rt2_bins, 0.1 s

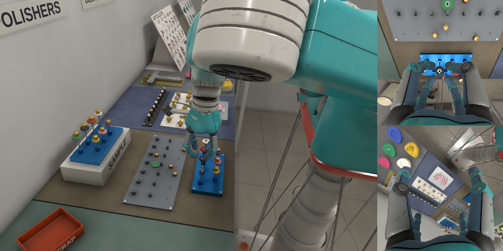R 354 -223 1182, 0 0 -100, 0 100 0, 126, tips 0 -73 123, 72 0 123, 0 72 123, -72 0 123. L 377 185 942, 1 0 -100, 78 -63 1, 30, tips 0 22 123, 21 0 123, 0 -21 123, -21 0 123. Camera 293 676 1341, 20 -81 -55, -96 -26 4

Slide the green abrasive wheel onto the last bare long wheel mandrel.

0 128 128 128 128 128 128 0 128 128 128 128 128 128 128 128 128 128 128 128 145 128 130 128 128 128 191 128 128 128 128 128 128 128 128 128 128 128 128
